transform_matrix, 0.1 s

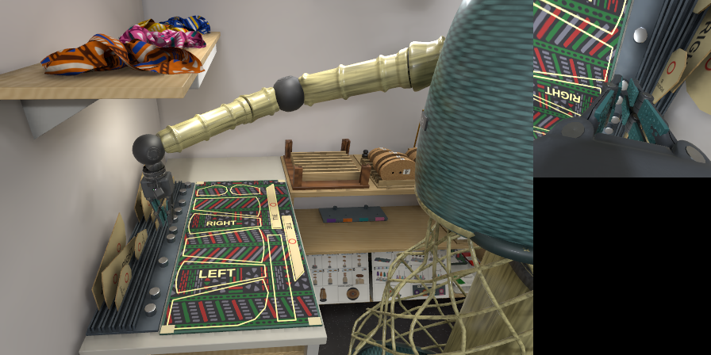R 875 15 896, -7 -2 -100, 95 31 -7, 12. Base. Camera 374 756 1490, 21 -86 -47, -97 -24 1
matrix: -0.309 0.948 -0.071 0.875 0.951 0.308 -0.022 0.015 0.001 -0.074 -0.997 0.896; gripper: 0.012
base: 0.000 0.000 0.000

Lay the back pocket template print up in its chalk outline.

matrix: -0.309 0.951 -0.013 0.912 0.951 0.309 -0.003 0.059 0.001 -0.014 -1.000 0.896
